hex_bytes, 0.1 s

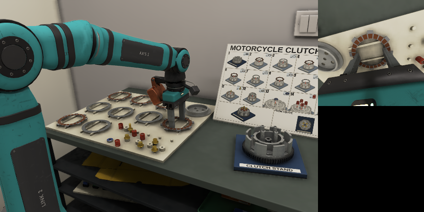R 40 423 907, 0 100 0, -54 0 -84, 66. Camera 1312, -2 37 93, 100 6 0

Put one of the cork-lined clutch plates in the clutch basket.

8038017EE80080080062B
